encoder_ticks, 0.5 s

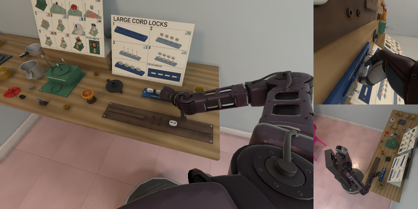R joints 67 67 -106 120 -11 -47 35, 494 -246 34, 62 -46 -64, 59 80 0, 19, tips 12 17 105, 12 60 105, 6 37 56, -8 35 49, -18 34 45. Torso joints 640. Base. Head -22 54. Camera 117 -30 551, 54 -22 -81, -38 -93 0
2809,2807,844,3411,1926,1516,2448,19,12,17,105,12,60,105,6,37,56,-8,35,49,-18,34,45,640,0,0,2048,1795,2668

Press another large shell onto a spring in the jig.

2816,2810,845,3419,1940,1513,2438,3,14,24,104,13,54,104,6,37,54,-8,36,47,-18,35,43,640,0,0,2048,1795,2668
